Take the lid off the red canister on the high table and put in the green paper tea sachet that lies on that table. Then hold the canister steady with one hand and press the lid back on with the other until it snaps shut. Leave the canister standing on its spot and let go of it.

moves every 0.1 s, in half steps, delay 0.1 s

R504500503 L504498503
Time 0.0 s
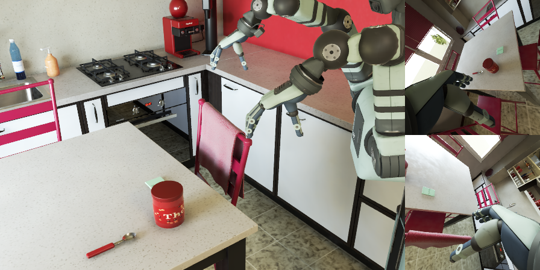C527 R522600556500600500402500521080t513490603i518589604m503590605r489590602e606574570 L538599441501600500598499480081t513510603i518411604m503411605r489410602e606565474

Lt500501500i500498500
Lt500507497i500492496m500495498r500498499
Lt500514493i500486492m500490494r500492496
Lt499517489i500481487m500482488r500488493
Lt499515488i500485489m500487490r500482487
Li500490491m500491493r500487490
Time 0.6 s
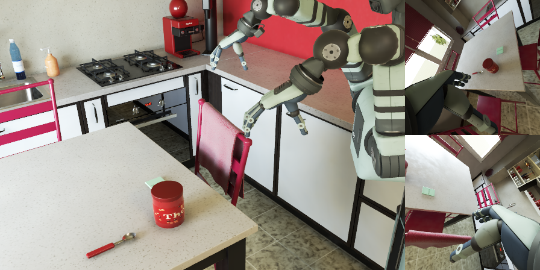C527 R522600556500600500402500521080t513490603i518589604m503590605r489590602e606574570 L538599441501600500598499480081t512525596i518397597m503398598r489401597e606565473

Lt501504495m500494495
Lr500496497
hold
Rt500499500i500502500
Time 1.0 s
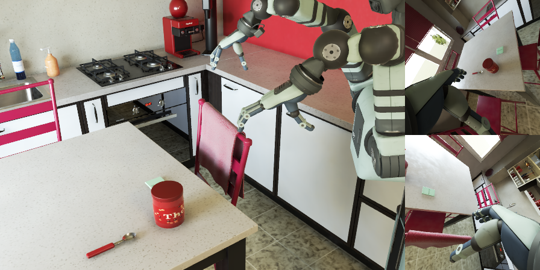C527 R522600556500600500402500521080t513490603i518589604m503590605r489590602e606574570 L538599441501600500598499480081t513531589i518390590m503390591r489389588e606565473

Rt500493497i500508496m500505498r500502499
Rt499486493i500514492m500512493r500508496
Rt500482488i500519487m500518488r500515490
Rt500485488m500513490r500516489
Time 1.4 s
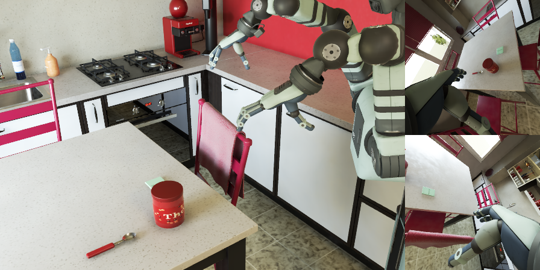C527 R522600556500600500402500521080t512478598i518600599m503600599r489597598e606574570 L538599441501600500598499480081t513531589i518390590m503389591r489389588e606565473

Rt499491492i500511491m500511492
Rt500496495i500505495m500505495r500508493
Ri500502498
Rt501500499i500498501m500499500r500501500 Li500502501r500501501
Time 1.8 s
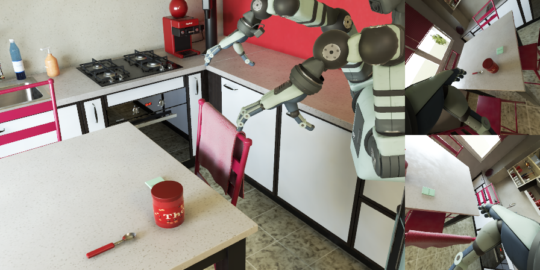C527 R522600556500600500402500521080t512469589i518610590m503610591r489610588e606574570 L538599441501600500598499480081t513531589i518390590m503389591r489389588e606565473

R503502496500496500500t500503503i500493505m500495504r500495505 L497506504504498501500t500497504i500506504m500504503r500505504
R498508486500488500500t500507506i500490507m500492507r500491508 L487516504512494502500t500495505i500506505m500505504r500506504
R494520473500476500500t500510509i500494505m500490508r500494504 L472534508523488506500r500505504e490502488
R489530458500466500500t500509507i500495504m500496504r500494504 L458550511535484508500m500504503
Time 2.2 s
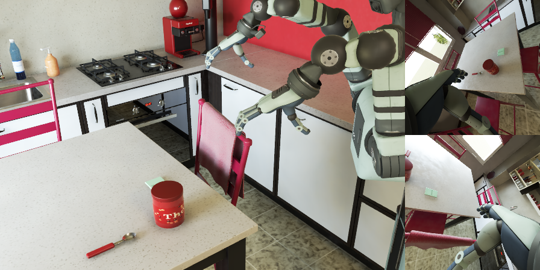C527 R520603551500600501400500509080t512476596i518602596m503601598r489603594e605574572 L534604443498599512599504486081t513527593i518396595m503394594r489395592e604566472

R486536447498458502500t500505504i500499500m501500500r500496502 L447564516543480509500m500502502
R484540439498450502500t500503501i500494503m500498501 L441572515549476510500t500501499i500501500m500499500
R482544434498448500500t500495496i500498501 L441574517551476510500t500497501i500504502m500501501
R483546432500446500500t500498498 L440576519551476510500t499500500i500500499
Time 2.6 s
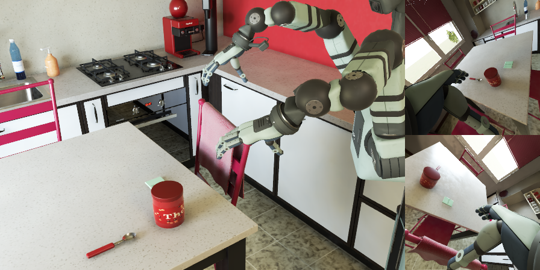C527 R516612538500600500404500473080t513478597i518598599m503599599r489599596e600577577 L520619447487588545599512505081t513525594i518398596m503395596r489395593e598568467

R485544433500448500500t500502501m500499500 L441576517549476510500t499499501i500501501e443526466
R484544435498448500500t500514506i500494503m500496501 L441576517551476510500t500495503i500503501m500502500e439532462
R482544436498448500500t500499499i500500501m500500501 L440576519551476510500t500490505i500506503m500503501
R482546436498446502500t500499500i500501500m500501500 L440578521551474510500t500501500i500498499m500499500
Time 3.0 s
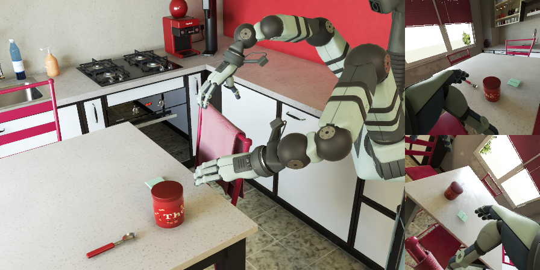C527 R512621525501600500418501443080t512485600i518595600m503597600r489599596e592584574 L508633451473568568596513524081t513521597i518401597m503398596r489395593e586574458

R484542439498450502500 L442578519551474512500t500504498
R487538443498454500500t502499500 L442578519551476512500
R489530454500462500500t500499500 L444576519549476510500
R493522468500474500500 L446570520545476509500
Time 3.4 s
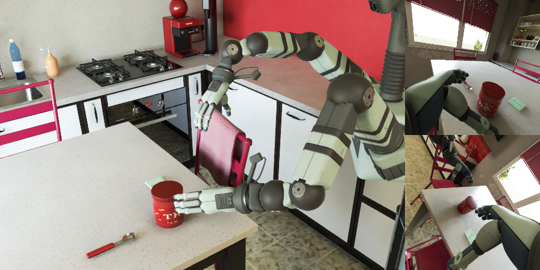C527 R508629513501600500442501419080t513480598i518598599m503599600r489599596e585593566 L494649455456538582589507545081t513525595i518397595m503396596r489395593e575587446

R499512484500486502500t499500500 L457556517537480508500
R505504497498494502500 L471538514527486507500
L487518508515492505500
L497506504
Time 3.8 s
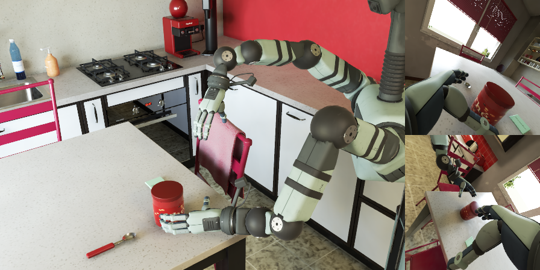C527 R507631510500600500448500415080t513480598i518598599m503599600r489599596e583596564 L486658457446518582584500555081t513525595i518397595m503396596r489395593e568599440

R506498503
hold
L504498503
hold
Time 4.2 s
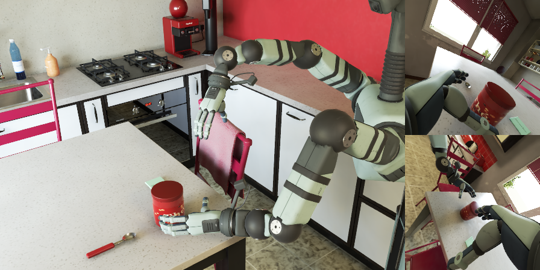C527 R508631510500600500447500415080t513480598i518598599m503599600r489599596e583596564 L486658457446517582583500555081t513525595i518397595m503396596r489395593e568599440

hold
R509498506
R509498506
hold
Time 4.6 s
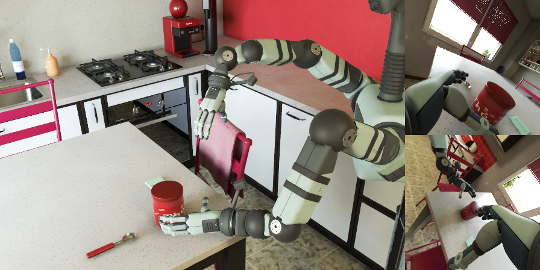C527 R508631511500600500447500415080t513480598i518598599m503599600r489599596e584595565 L486658458446517582583500555081t513525595i518397595m503396596r489395593e568599440

hold
hold
L491508515t500497502i500503502m500503502r500504502
L479518531t500496503i500501501m500501501r500506504
L464528547t500491504i500505502m500503501r500505503
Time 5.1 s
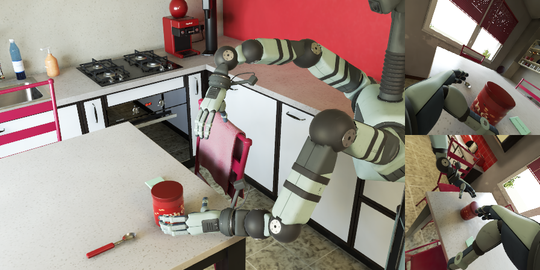C527 R508631510500600500447500415080t513480598i518598599m503599600r489599596e584595565 L484659459446517582584500555081t513524595i518398596m503397597r489397594e566601441

L459532554t500500499i500501501m500502501r500501500
L463528553t500499501i500503502m500504502r500501501
L472520546t500502499
L482512534t500501499r500501501
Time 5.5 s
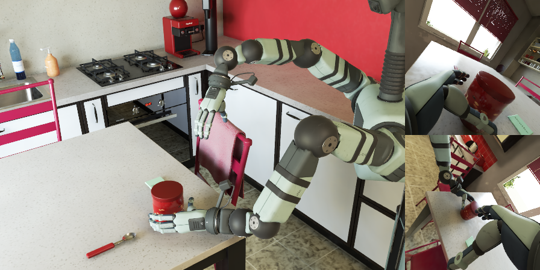C527 R508631511500600500447500415080t513480598i518598599m503599600r489599596e584595565 L476666470446518582584500555081t513521597i518400598m503400599r489400596e560606447

L491506521t500501500
L496500510t500496502i500503502m500501501
Lt500485506i500510504m500506502
Lt500489504i500508503m500504501r500506504
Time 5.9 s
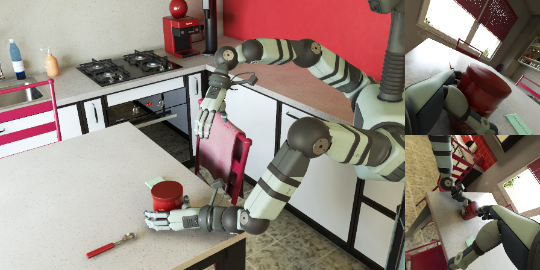C527 R508631510500600500447500415080t513480598i518598599m503599600r489599596e584595565 L473667473446518582584500555081t512520598i517403599m503402600r489401597e559607448

Lt501503499i500497499m500498500r500499500
Lt501509497i500493497r500499499
L504498503t501511496m500496499
L505498505t500504498
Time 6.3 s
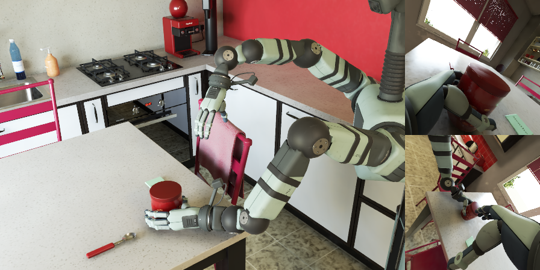C527 R508631511500600500447500415080t513480598i518598599m503599600r489599596e584595565 L473667474446518582584500555081t513518599i518403600m503401600r489401597e559607448

L507496505t499500500
hold
hold
hold
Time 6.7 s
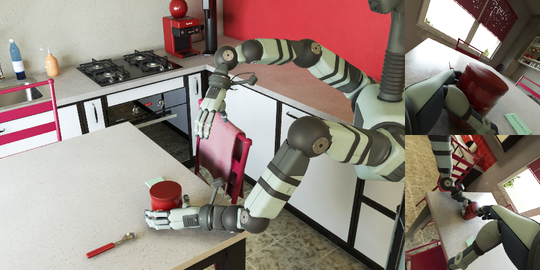C527 R508631511500600500447500415080t513480598i518598599m503599600r489599596e584595565 L474667474446518582584500555081t512520598i518402599m503401600r489401597e559607449

Lt500497501i500502501m500503502r500502502
Lt500494503i500505504m500507504r500505504
Lt500491505i500509505m500510505r500509505
Lt500491505i500511506m500511504r500511504
Li500508503m500511502r500512502
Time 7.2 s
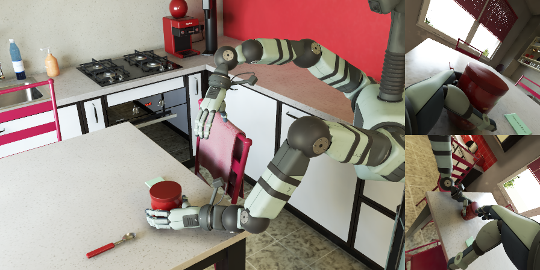C527 R508631510500600500447500415080t513480598i518598599m503599600r489599596e584595565 L474667474446518582584500555081t512512603i517409603m503410605r489409601e559607449

Lt500495502i500499500m500511501r500511501
Lt501499500i500498499m500505500r500506500
Li500499500m500499500r500501500
Lt501485504i500510503m500502500r500502500
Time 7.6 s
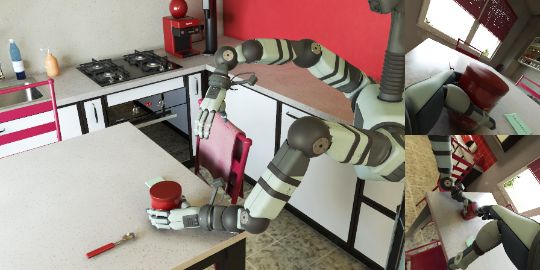C527 R508631510500600500447500415080t513480598i518598599m503599600r489599596e584595565 L474667474446518582584500555081t512514602i518408603m503417605r489415602e559607448

Lt501467505i500518504m500508500r500504501
Lt501452502i499527504m500513499r500507501
Li499523504m500515500r500509501
L502496500m500515499r501510501
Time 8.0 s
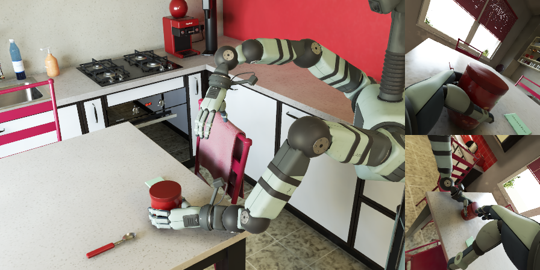C527 R508631511500600500447500415080t513480598i518598599m503599600r489599596e584595565 L474667474446517582584500555077t513505605i517414605m503417605r489415602e559607449

L502490500i500521503r501510501
L505482505500502500500
L512474514500504500500
L524470526500510500500
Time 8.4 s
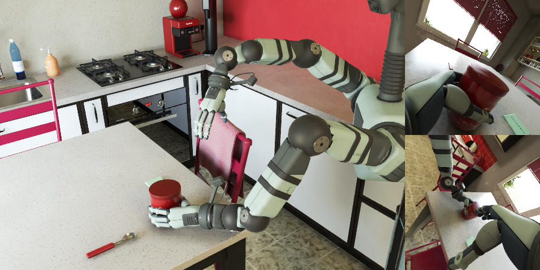C527 R508631510500600500447500415080t513480598i518598599m503599600r489599596e584595565 L475664475448518583585500553077t512506604i517415605m503418605r489416602e560605449

R507498505500500500500 L539470545500518500500
L553476561500524500500
L564482577500530502500
L571488587500534502500
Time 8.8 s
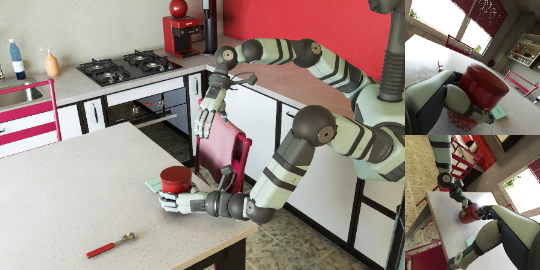C527 R508631511500600500447500415080t513480598i518598599m503599600r489599596e584595565 L487660489464517592593500537077t512506604i517416605m503418605r489416602e562601450

L571486589500536500500i500519503m501513500
L571486587500534500500
L566488580500532500500
L558490568500528500500e503498496
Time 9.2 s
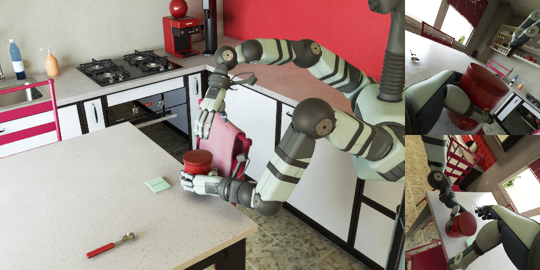C527 R508631511500600500447500415080t513480598i518598599m503599600r489599596e584595565 L499659505484518597599500516077t512506604i517415605m503418605r489416602e562598454

L544492552500520500500e504500490
L529492531500512500500e500502498
L514496514
hold
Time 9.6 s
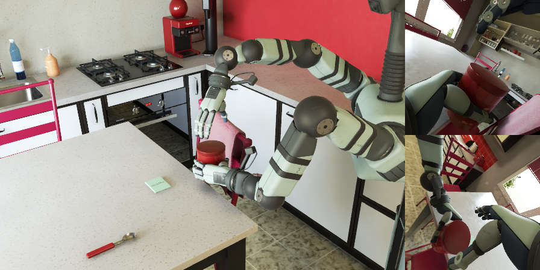C527 R508631511500600500447500415080t513480598i518598599m503599600r489599596e584595565 L506658512494517598600500506077t512506604i517415605m503418606r489416602e563597453

L504498503500502500500
hold
hold
R502512500t500501500i500498501r500499501 Lt500460500r501510501
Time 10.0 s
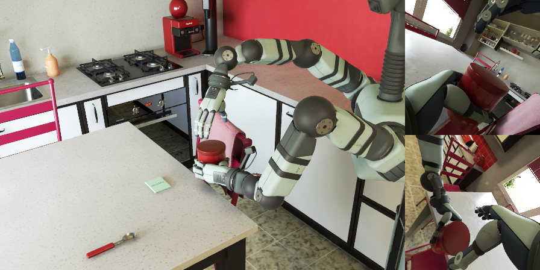C527 R508631511500600500447500415080t513480598i518598599m503599600r489599596e584595565 L506658512495517598600500505077t512506604i517415605m503418606r489416602e562598453

R496526499498500500500t500504502i500496502m500499501
R490544500496500499500t500501500i500499500
R488556500496500499500t500502501i500498501
R492552501t500499499i500501499
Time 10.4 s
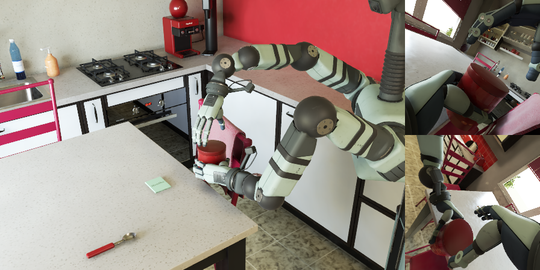C527 R505641510501600498447499415080t513483599i518596600m503598600r489599597e581599566 L506658512495517598600499505077t510507604i517415605m503419606r489416602e562598453

R498542500498500500500
R504528501 Lt503460500i500518503r500510501
R506516501t500499500i500501500
L504496501
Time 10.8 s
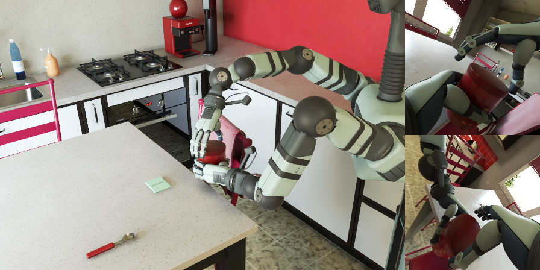C527 R505647510501600497448498415080t513482599i518597599m503598600r489598597e579601568 L506658512495517598600500505077t511507604i517415605m503419606r489417602e562598453

R506502503
hold
hold
Rt500502501i500497501m500498501r500498501
Rt500505503i500494504m500494504r500495503
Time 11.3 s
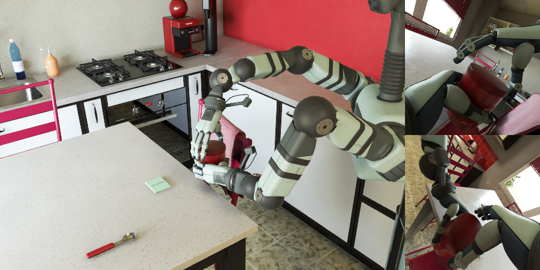C527 R505647510501600497447498415080t513482599i518597600m503598601r489598597e579601568 L506658512495517598600500505077t511507604i517415605m503419606r489417602e562598453

Rt500508505i500491505m500491505r500492505
Rt500510505i500490505m500489504r500490504
Rt500502500i500488502m500489501r500488502
Ri500489501m500489500r500488501
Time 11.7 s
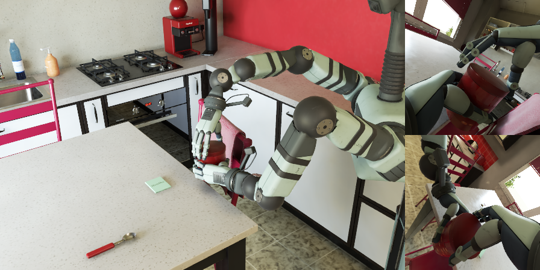C527 R505647510501600497447498415080t513487602i518585605m503586605r490587602e579601568 L506658512495517598600499506077t511506604i517415605m503419606r489417602e562598453

Rt500507502i500501500m500501500r500496500
Rt500514505i500502501m500502501
Rt500523506i500497502m500501501
Rt500526505i500491502m500496501
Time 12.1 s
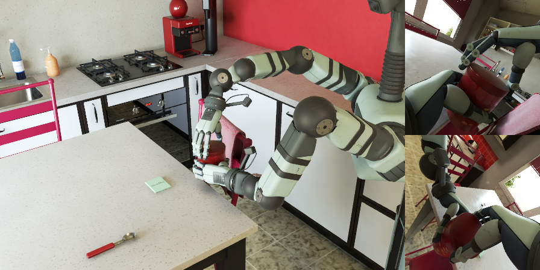C527 R505647510501600497447498415080t513490603i518585606m503585606r490583602e579601568 L506658512495517598600499506077t511506604i517415605m503419606r489417602e562598453

Ri499490502m500496500 L505494505500500502500
R504496501i499490502
R504494501m500496500
R502490500t500522503
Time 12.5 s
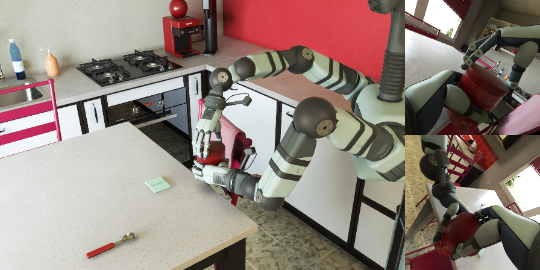C527 R505646510502600498447499415079t513492604i518584606m503584606r490583602e579601568 L506658511494517598600500506077t512506604i517415605m503419606r489417602e562598453

R502486500
R504484501t500521503
R504482501
R504476503i500488502m500494500
